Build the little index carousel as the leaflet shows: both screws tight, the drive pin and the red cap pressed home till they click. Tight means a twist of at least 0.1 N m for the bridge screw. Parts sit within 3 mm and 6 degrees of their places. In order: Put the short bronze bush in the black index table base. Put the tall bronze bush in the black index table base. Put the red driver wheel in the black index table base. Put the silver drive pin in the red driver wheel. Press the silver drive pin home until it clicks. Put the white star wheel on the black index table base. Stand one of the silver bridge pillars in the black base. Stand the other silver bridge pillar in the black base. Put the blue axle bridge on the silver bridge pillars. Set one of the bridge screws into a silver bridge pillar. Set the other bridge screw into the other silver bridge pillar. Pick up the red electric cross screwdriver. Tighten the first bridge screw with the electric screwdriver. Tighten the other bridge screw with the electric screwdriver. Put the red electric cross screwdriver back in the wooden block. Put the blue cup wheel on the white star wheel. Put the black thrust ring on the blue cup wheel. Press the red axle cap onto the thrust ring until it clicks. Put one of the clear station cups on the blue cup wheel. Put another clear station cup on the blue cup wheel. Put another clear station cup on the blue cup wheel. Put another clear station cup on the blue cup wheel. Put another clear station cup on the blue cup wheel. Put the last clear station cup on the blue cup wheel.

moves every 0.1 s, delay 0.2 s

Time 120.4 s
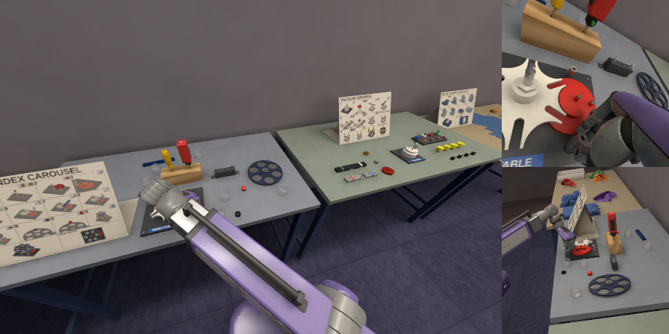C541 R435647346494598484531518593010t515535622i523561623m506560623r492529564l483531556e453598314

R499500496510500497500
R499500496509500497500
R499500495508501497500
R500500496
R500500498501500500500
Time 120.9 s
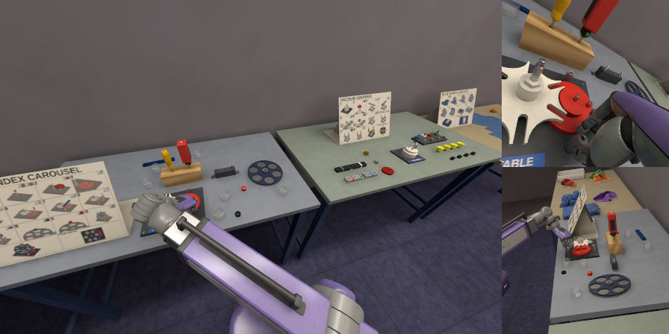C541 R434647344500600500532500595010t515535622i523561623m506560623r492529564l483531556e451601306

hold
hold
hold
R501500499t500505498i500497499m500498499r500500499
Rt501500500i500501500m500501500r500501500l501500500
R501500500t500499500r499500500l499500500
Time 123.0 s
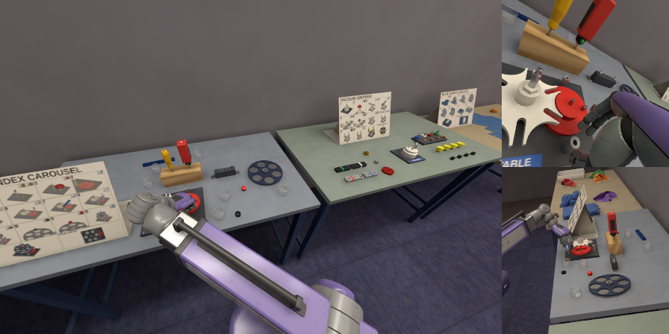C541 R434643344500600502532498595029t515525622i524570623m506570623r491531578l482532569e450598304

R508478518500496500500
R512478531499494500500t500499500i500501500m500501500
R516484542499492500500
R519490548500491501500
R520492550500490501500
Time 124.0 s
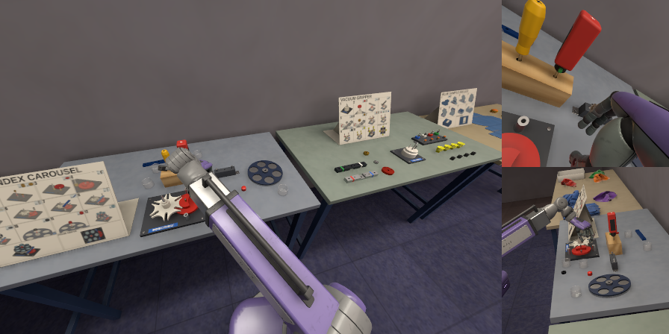C541 R446630379500600499509501600032t514524622i524571623m506571623r491531578l482532570e464587331

R520492550500490500500
R520492550500491500500t500499500
R519492550500491500500t500499500
R519492549500490500500t500499500i500501500m500501500
R520492549500490500500
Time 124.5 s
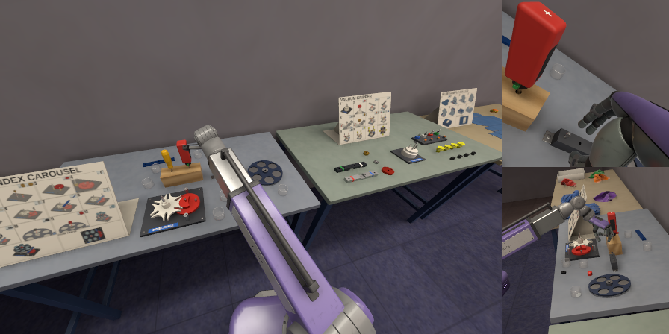C541 R456626405500600498491502600034t515523622i524572623m506572623r491531578l482532570e474583356

R520492549500490500500t500499500
R520492550500490501500
R519492547500491501500t500499500i500501500m500501500
R517493543501492500500
R514494534501494500500
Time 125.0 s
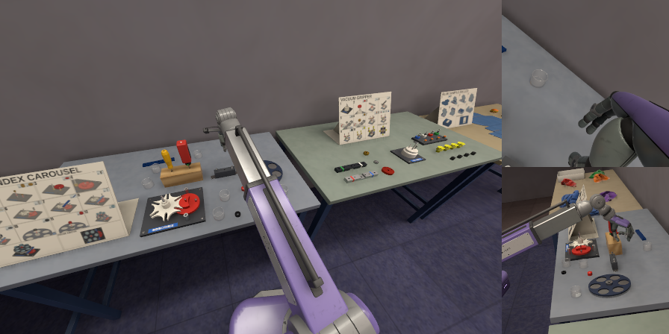C541 R464623428501600496475504597036t515522622i524573623m506573623r491531578l482532570e485579382

R510495523500496500500
R506497511500497500500
R503498504
hold
hold
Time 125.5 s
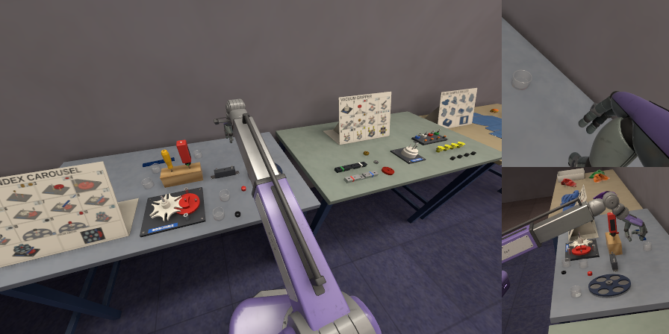C541 R470621444501600496464504593037t515522622i524574623m506574623r491531578l482532570e491576398

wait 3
R501499498
hold
hold
R502498499
hold
hold
B500502500
B500508500
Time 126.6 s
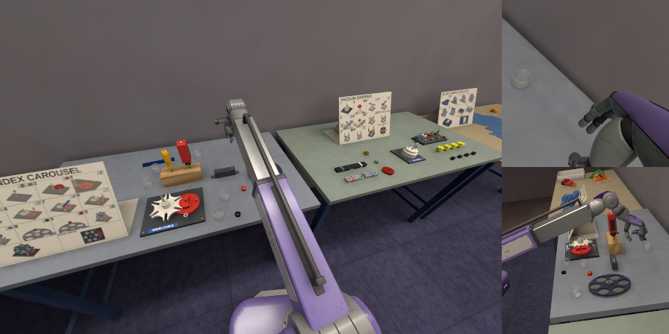C541 R470621444501600496464504593037t515522622i524574623m506574623r491531578l482532570e491576398

B500518500
B501527500
B501536500
B502544500
B502551500
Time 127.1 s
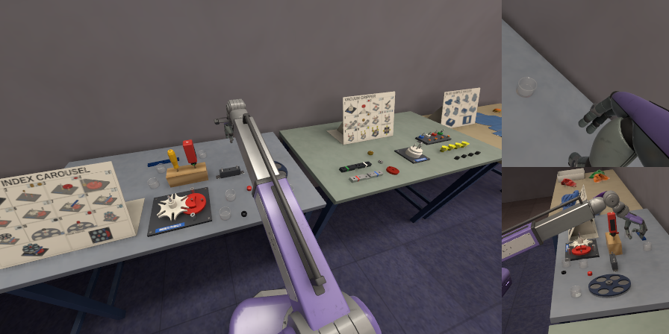C542 R471624444501600496465504594037t515522622i524574623m506574623r491531578l482532570e493580399

B502557500
B502562500
B502565500
B502568500
B502570500
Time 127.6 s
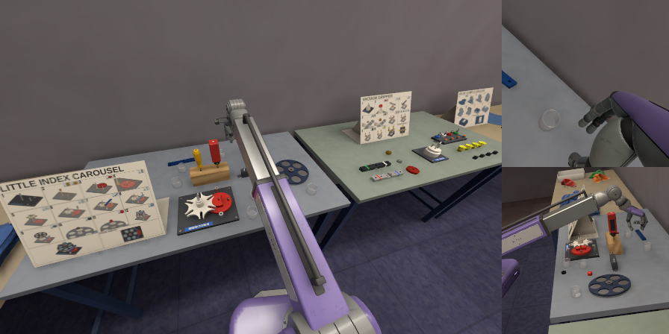C542 R467623444501600496465504594037t515522622i524574623m506574623r491531578l482532570e491578398

B502569500
B502566499
B502564499
B501559500
B501554500
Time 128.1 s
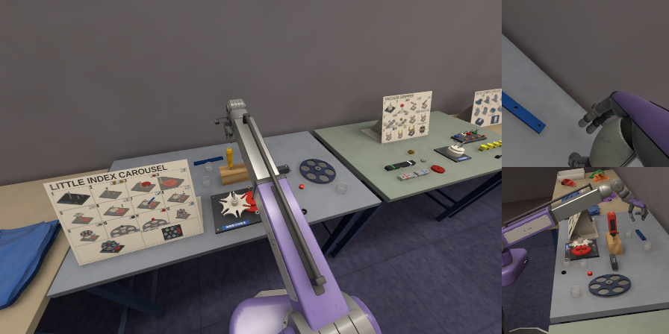C541 R468619445501600496466504594037t515522622i524574623m506574623r491531578l482532570e492575399

B501547500
B501540500
B501532500
B501522500
B501513500
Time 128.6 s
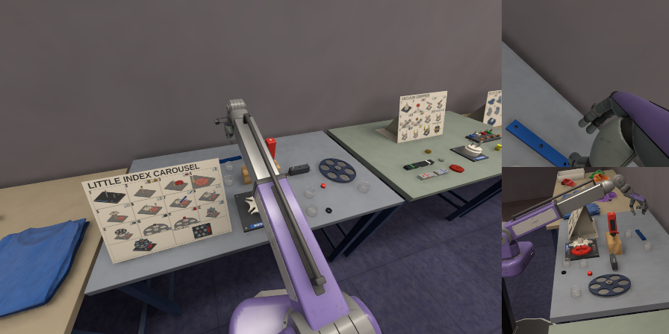C542 R472625440501600496465504593037t515522622i524574623m506574623r491531578l482532570e495581395

hold
hold
hold
hold
hold
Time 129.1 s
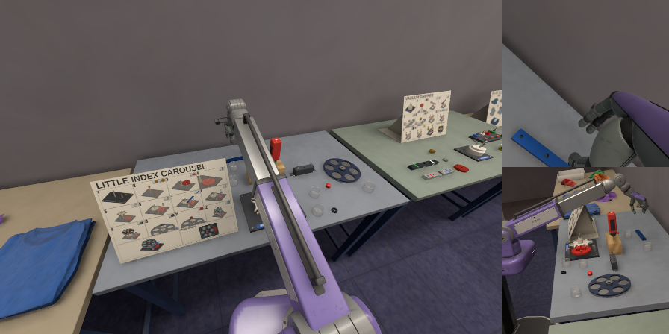C542 R475621446501600496466504594037t515522622i524574623m506574623r491531578l482532570e496577400

hold
R501502499i500499500
R501507499
R501518499
R501529499
R501539499i500501500
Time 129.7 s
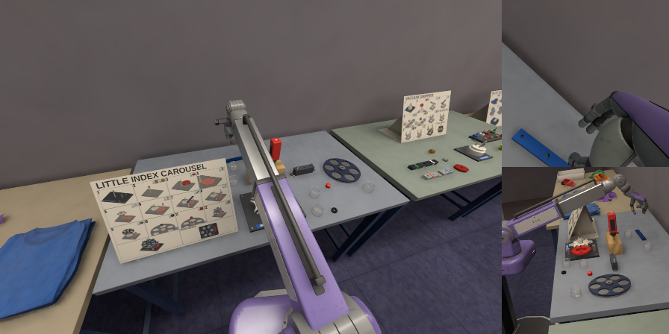C542 R475623446501600496466504594037t515522622i524574623m506574623r491531578l482532570e495578400

R500545499
R500543498
R501538498
R501527499
R501517499
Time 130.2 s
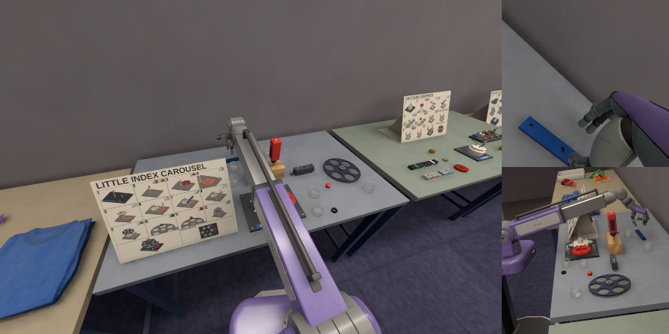C542 R474641446501600496466504594037t515522622i524574623m506574623r491531578l482532570e495596399

R501507499
hold
hold
hold
R501503499i500499500
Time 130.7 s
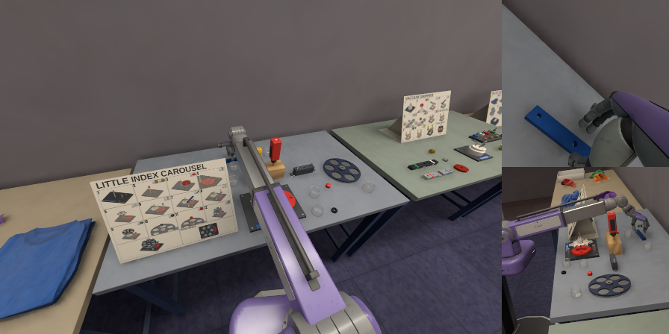C542 R474652445501600496466504594037t515522622i524574623m506574623r491531578l482532570e495603399

R501507499t500501500i500498500m500498499
R501509499t500503500m500497499
R501508499501501500500t501508499i500496500m500495499r500499497l501499498
R501505499t500501500i500499500m501500500r500500499l500500501
R501502499500500500500r500500501
Rm500502501r500500501
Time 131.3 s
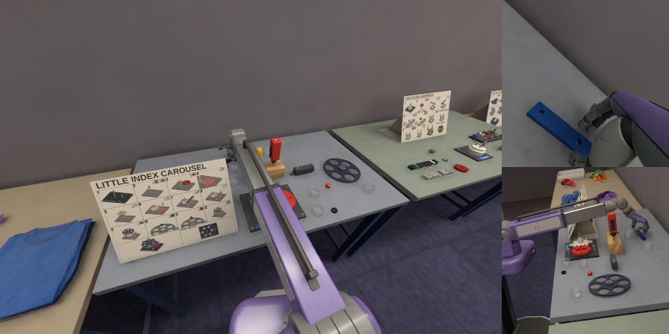C542 R474655445501600497466503594032t515525622i524572623m506571622r491531578l482532570e495606398

hold
Rt500499500
Rt500503500i500496500m500497500
Rt500505500i500495500m500494500l501500500
Ri500495500
Rt500504500i500494500m500494500
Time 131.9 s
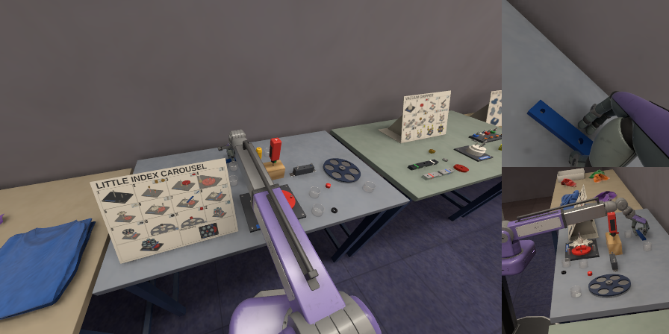C542 R474656445501600497466504594032t515524622i524571623m506572623r491531578l481532570e495607398

Rt500504501i500495500m500494500
Rt500499500i500494499m500494499
Rt500502499i500498500m500498499
R501501499t501508497i499497499m500497498r500500497l501500499
R501502499t501514496i499497499m500497498r500499496l501499496
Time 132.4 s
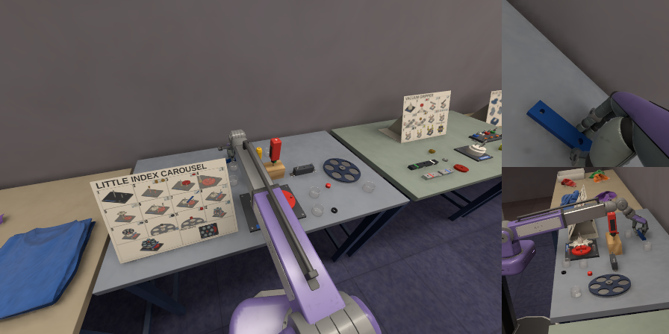C542 R474656445501600497466504594021t515528623i524565623m506565624r491531578l482532570e495607398

R501502499i499496499r500499496l502499496
R501502499i499495499m500496499r500499496l502499496
Rt501511497r500499496l502500496
R501503500r500499496l501499496
Rr500499496l501499496
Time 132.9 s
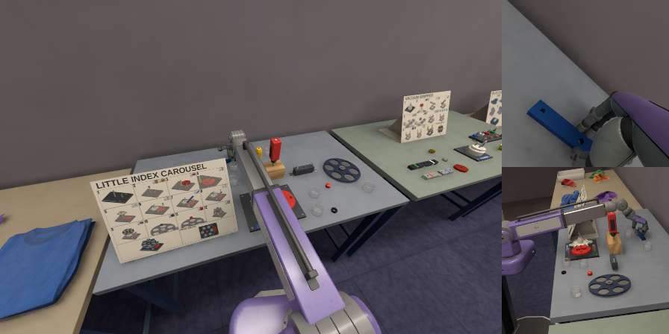C542 R474657446501600497466503594020t515529622i524564623m506564622r492530575l483531566e495608398

R501502499r500499496l500499496
hold
Rr500499496
Rr500499496l501501499
hold
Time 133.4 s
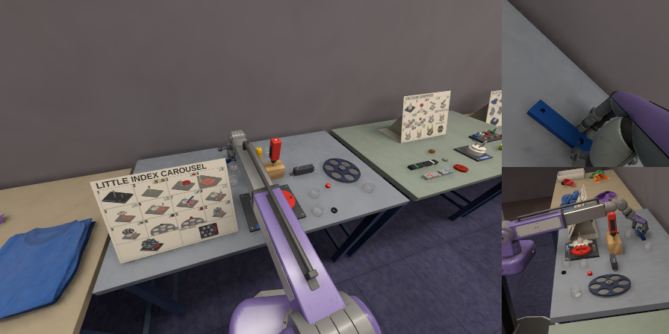C542 R469659441501600497465503594020t515529622i523564623m506564622r492528568l483530559e490610394

R501498500500500500500
R501495500r500500497l500501499
R501489499
R503476497500502501500
R507464495500505501500
R513456491500510500500
R518454486499514500500
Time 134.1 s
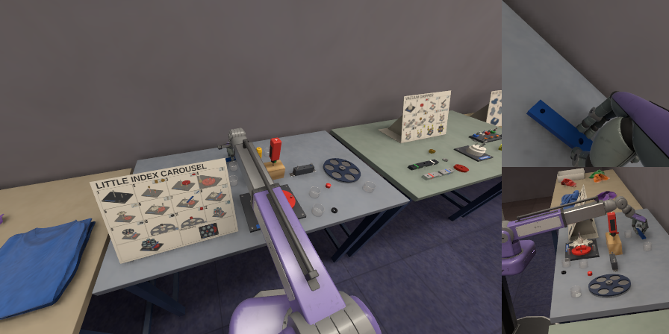C542 R475652445501600497467503594020t515529622i523564623m507564623r492528565l483531556e495604398

R521455484499517500500
R522456483500518500500
R522457483500518500500
R522457483500518499500
R523457484499519499500
